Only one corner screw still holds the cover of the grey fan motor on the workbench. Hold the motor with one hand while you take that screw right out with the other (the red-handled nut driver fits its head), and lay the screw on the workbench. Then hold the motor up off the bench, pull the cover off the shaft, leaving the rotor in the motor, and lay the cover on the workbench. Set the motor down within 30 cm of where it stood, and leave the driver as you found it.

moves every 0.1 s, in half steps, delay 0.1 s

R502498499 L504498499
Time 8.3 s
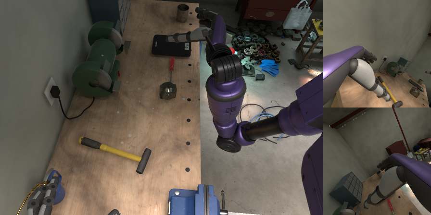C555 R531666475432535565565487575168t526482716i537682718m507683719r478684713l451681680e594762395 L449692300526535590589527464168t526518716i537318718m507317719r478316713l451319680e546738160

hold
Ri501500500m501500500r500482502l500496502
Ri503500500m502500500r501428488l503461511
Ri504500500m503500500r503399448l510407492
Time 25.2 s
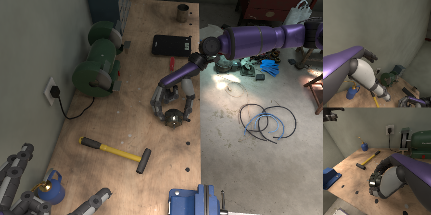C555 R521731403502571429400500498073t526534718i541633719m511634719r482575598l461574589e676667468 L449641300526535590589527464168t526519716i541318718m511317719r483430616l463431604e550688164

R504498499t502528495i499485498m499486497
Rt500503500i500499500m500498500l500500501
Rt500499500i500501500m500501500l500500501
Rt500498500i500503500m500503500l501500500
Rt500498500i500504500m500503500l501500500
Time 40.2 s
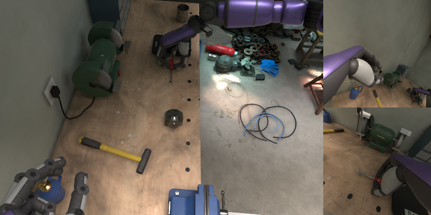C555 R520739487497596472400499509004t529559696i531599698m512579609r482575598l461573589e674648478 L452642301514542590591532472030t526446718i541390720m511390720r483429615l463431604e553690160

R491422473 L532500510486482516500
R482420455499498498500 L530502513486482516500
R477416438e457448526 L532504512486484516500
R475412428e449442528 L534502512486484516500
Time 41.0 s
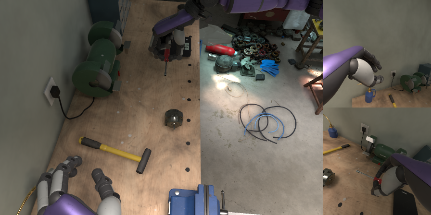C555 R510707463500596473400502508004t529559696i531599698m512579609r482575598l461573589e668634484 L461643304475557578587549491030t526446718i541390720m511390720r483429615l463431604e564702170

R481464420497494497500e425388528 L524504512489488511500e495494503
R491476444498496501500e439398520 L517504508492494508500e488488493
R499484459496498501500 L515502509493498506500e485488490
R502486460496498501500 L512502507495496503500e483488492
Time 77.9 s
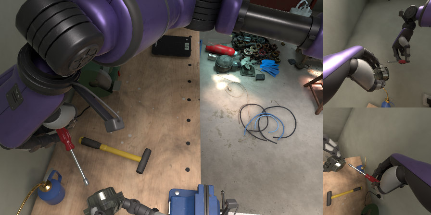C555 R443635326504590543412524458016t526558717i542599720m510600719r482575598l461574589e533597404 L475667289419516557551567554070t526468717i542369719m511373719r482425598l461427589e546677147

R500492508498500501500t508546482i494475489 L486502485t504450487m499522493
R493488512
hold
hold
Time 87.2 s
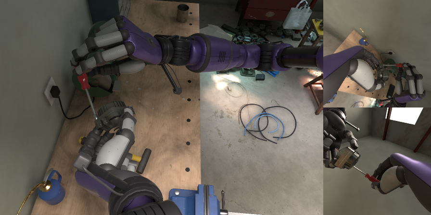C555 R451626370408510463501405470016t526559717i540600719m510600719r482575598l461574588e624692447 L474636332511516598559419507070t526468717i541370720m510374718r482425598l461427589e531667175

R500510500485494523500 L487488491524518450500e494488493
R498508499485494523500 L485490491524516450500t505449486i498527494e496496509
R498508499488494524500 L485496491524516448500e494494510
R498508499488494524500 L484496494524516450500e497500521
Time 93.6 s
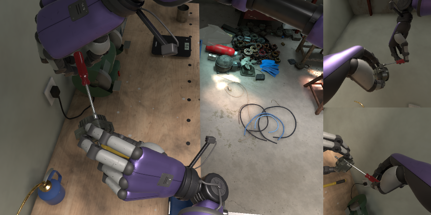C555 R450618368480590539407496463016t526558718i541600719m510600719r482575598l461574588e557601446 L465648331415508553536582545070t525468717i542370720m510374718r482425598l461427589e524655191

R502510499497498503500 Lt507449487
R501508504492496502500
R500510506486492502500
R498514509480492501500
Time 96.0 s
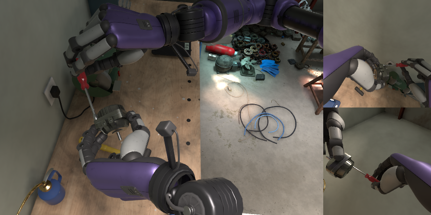C555 R450625370415548478464416459016t526558718i541599719m510600719r482575598l461574588e617649475 L474640333487536592584455529070t525468717i542370720m510374718r482425598l461427589e528661175

R504510501489494521500 L497488495517512464500
R504510501488494524500 L495488495519514462500
R504512501486494526500 L492488494521514455500
R504512501485494531500 L490486492524516450500
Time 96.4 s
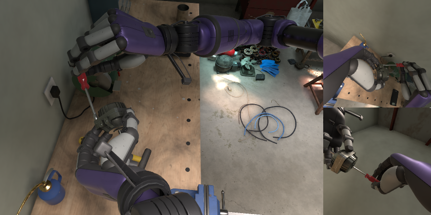C555 R450625370410533471479409463016t526558718i541599719m510600719r482575598l461574588e621665468 L474638332504526596570431516070t525468717i542370720m510374718r482425598l461427589e529662174

R503512503483492531500 L490488492525516448500
R501514502483492531500 L488490493525516448500e498498501
R500512500485492531500 L488492493524516450500e495488495
R499512498485492529500 L485496491524514450500e493486496
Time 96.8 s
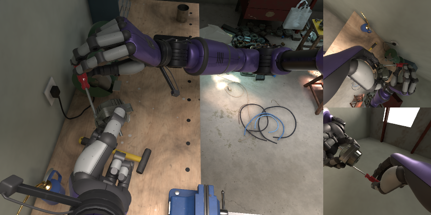C555 R451626371408504462507404473016t526558718i541599719m510600719r482575598l461574588e624694444 L473633330524500597532405492070t525468717i542369720m510374719r482425598l461427589e530664174

R499510498485492529500e453566392 L488496493524516450500e495494512
R498512501485492529500e444554397 L486500493524514450500e499508535
R498512499485492529500e436536407 L484500496524514448500e504518555
R495510497485492529500t505545482e427520420 L487504497525516448500e507520564
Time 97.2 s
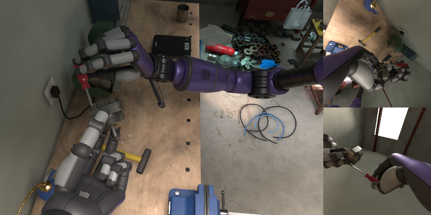C555 R451627371412479457530406485016t526558718i541600719m510600719r482575598l461574588e617706424 L470631328529472592490404474070t526468717i542369720m510374719r482425598l461427589e530665177

R495508497485492529500 L489506497526516450500e508518570
R497506495488492526500 L491508498523512455500
R497504495491492519500 L494506502519510462500
R499500496495494512500 L501504504512506476500
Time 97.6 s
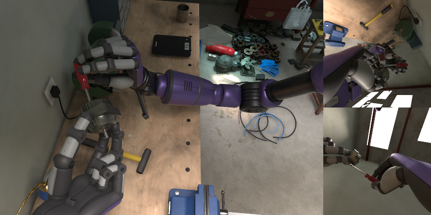C555 R451628371422457456550413496016t526558718i541599719m510600719r482575598l461574588e606708411 L466630326524448582454419463070t527468718i542369720m510374719r482425598l461427589e533670188

hold
hold
R503496495501500498500
L504500501
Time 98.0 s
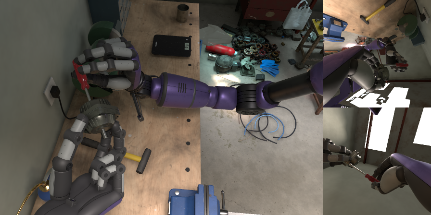C555 R450627371423455455552414498016t526558718i541599719m510600719r482575598l461574588e604708410 L466630326523446581451422461070t527468718i542369720m510374719r482425598l461427589e534672189

hold
R502498501
R502494508501502498500
R499492513503502495500
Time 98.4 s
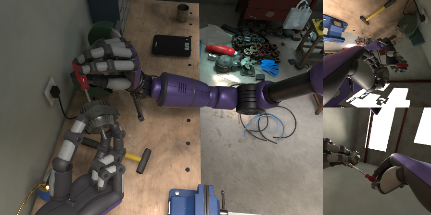C555 R450628371422456455551414497016t526558718i541599719m510600719r482575598l461574588e604708411 L466631327523446581451422461070t527468718i542369720m510374719r482425598l461427589e534672189

R497492513504502493500
R498492509507504486500 L507494502495496512500
R503492503509506479500 L511492503487492530500
R509486502511510472500 L517486502481488546500
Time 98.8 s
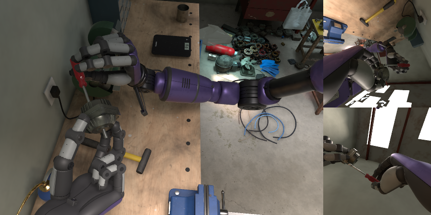C555 R448627373417467455541409492016t526558718i541599719m510600719r482575598l461574588e609707418 L467631327525451584460416463070t527468718i542369720m510374719r482425598l461427589e533671187

R510486499515512469500 L521486503475484554500
R510484499516512467500 L521490503474482557500
R508484498516510467500 L519494503472482557500
R508484498516510467500 L518496506474482557500t504450487i496528494m500521494
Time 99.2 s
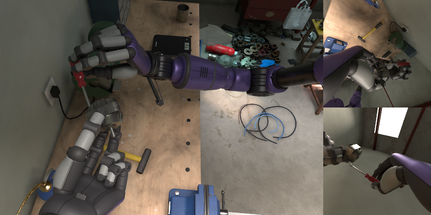C555 R448626373409494460515403479016t526558718i541599719m510600719r482575598l461574588e620700435 L470632329529479594503403477070t527468718i542369720m510374719r482425598l461427589e530665174

R508484498517510469500 L519496508474484557500
R508482498515510471500 L519498508475484554500
R505484497515510471500 L516500506476484550500
R503484497513508472500 L514504507477486547500
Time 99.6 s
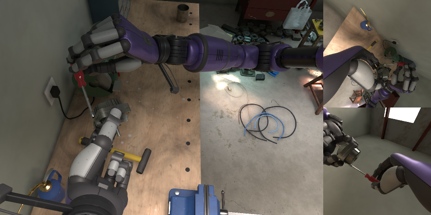C555 R448626372408518467492405469016t526558718i541599719m510600719r482575598l461574588e623687451 L473634331520504598541409495070t526468717i541369720m511373719r482425598l461427589e528659168

R504484499514508474500 L514504507479488545500
R504486499514506474500e460374568 L514504507478488543500
R504486499512506476500e456382553 L512506507480488541500
R504486499512504476500e454394539 L510506506483488538500
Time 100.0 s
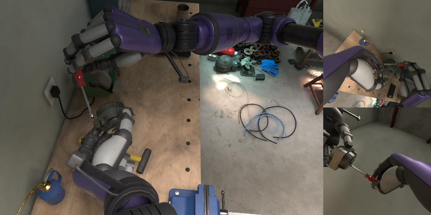C555 R447625372412540476471412462016t526558718i541599719m510600719r482575598l461574588e620662469 L474637332505525597569429514070t526468717i541369720m511373719r482425598l461427589e526653165

R504488499512504476500e453408525 L510508506483490538500
R501486498510502477500e448420514 L508506506483490536500
R500484494511502479500e446432506 L508506506484490535500
R498486494513500480500e441448495 L508510506484490533500
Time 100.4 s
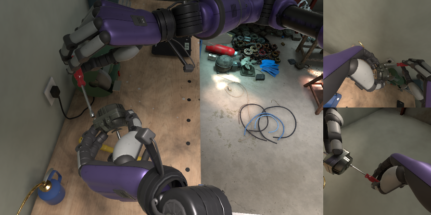C555 R447625372421559485452424456016t526558718i541599719m510600719r482575598l461574588e611639476 L473640332486537592586458530070t525468717i541369720m511373719r482425598l461427589e524650169

R498482492515502479500e431468481 L506510507483488536500e494494522
R497482488514502476500e421472473 L503510505482488540500e494494524
R498480486516504475500 L503512505481486544500e495498528
R498478486520506474500 L501514504480484549500e496500532
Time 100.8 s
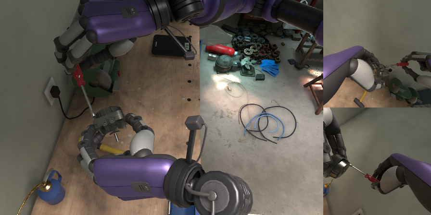C555 R446623371432574495438440450016t526558718i541599719m510600719r482575598l461574588e599631474 L472643333465541584590491542070t525468717i541369720m511373719r482425598l461427589e522648174

R500478484521508472500 L502516506476484552500e497500536
R500476485523512471500 L497516505475484554500e497498536
R500478485526514472500 L495514503475482554500e496496538
R503478487524518473500 L492516500477482554500e496494538
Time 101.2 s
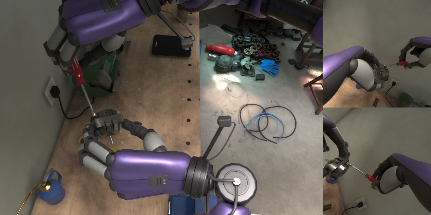C555 R446621370450586513423464447016t526558718i541599719m510600719r482575598l461574588e579620464 L470646333439535571579535550070t525468717i541369720m511373719r482425598l461427589e521647183

R505480488524520473500 L492512500477484554500e501504535
R508484490522522474500 L490512501476484556500e512530530
R508486490522522475500 L491510498477484554500e522554521
R506488492517520479500 L493508498481486544500e522552513
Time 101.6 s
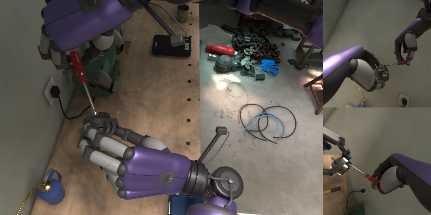C555 R448619370472590533411489456016t526558718i541599719m510600719r482575598l461574588e561608451 L466647332420517557549573548070t525468717i541369720m511374719r482425598l461427589e523651191

R507490494512518484500 L495506497486490533500
R506494498506510492500 L498500499494496518500
hold
L504494501501502498500
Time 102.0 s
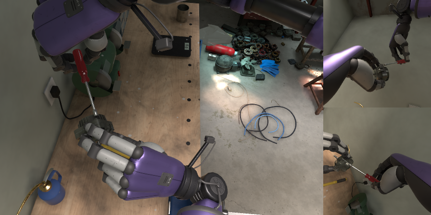C555 R449618369483590540407499464016t526558718i541599719m510600719r482575598l461574588e555603444 L464648331415506552534583545070t525468718i541370720m511374719r482425598l461427589e524655192

R504496499
R503496497501500502500
R504498493501502502500 L502498499
R508498490501504504500 L502498499500498500500
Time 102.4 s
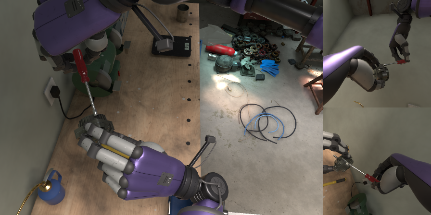C555 R449618370482590540407498464016t526558718i541599719m510600719r482575598l461574588e555603444 L465648331415508553535582545070t525468718i541370720m511374719r482425598l461427589e524655192

R510500489501502504500
R510500491501498504500
R505504497499498502500
R502508499497498503500 L502496501499500502500
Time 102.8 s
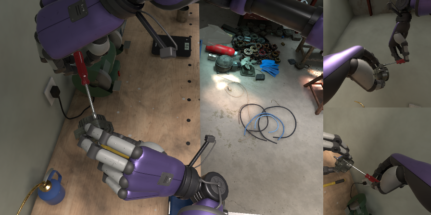C555 R450618368480589540407495464016t526558718i541599719m510600719r482575598l461574588e555604444 L464648331415508552535582545070t525468718i541370720m511374719r482425598l461427589e524655192

R500510500497498503500
R502510501497496503500
R501508504492494502500
R500510506484492500500
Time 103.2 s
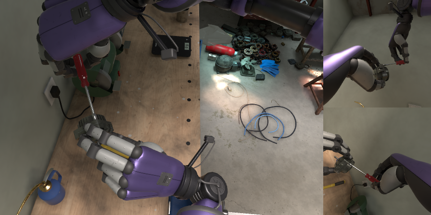C555 R449621368477590537408492462016t526558717i541599719m510600720r482575598l461574588e557606446 L464648331415508552535582545070t525468718i541370720m511374719r482425598l461427589e524655192

R497516511479492499500
R497520511479492499500
R500514508483494505500
R505504503486494510500 L506494498501500498500
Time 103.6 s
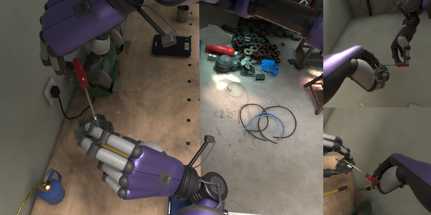C555 R448625369475594522410486458016t526558717i541599719m510600719r482575598l461574588e564613453 L464648331415508552535582545070t525468718i541370720m511374719r482425598l461427589e524655192

R509500502491494515500 L508492500507504488500
R511498501492496517500 L513490503512508476500
R511500503490494523500 L513488503519512462500e506510482
R513502503487492528500 L515486502523514453500e504508476
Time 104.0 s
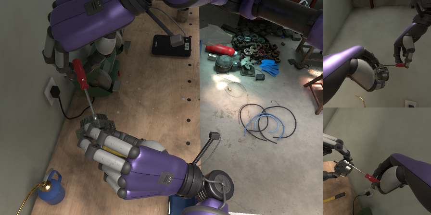C555 R448625369462592514415471456016t526558717i541599719m510600719r482575598l461574588e574620460 L466648332420518557551571549070t525468718i541370720m511374719r482425598l461427589e525657189

R516502506485490531500 L517482502524516448500e505510474
R514502507485490531500 L517482502524516448500e505510474
R512504505485490531500 L512480499524516448500e505508474
R511506503485490531500 L512482497522516449500e505508472
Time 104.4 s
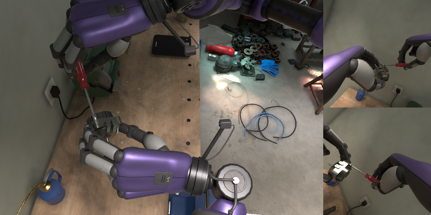C555 R449625369444583503425451455016t526558717i541599719m510600719r482575598l461574588e586627468 L469647333437535569577539551070t525468718i541370720m511374719r482425598l461427589e526658185

R512506505485490531500 L512480497522516451500e505506472
R510506506485490531500t507545482e555544514 L509478496523514453500e505506472
R510506506487492528500e546538509 L507478496523514455500e505504474
R507508504486492526500e535546499 L503482495520514458500e504504476
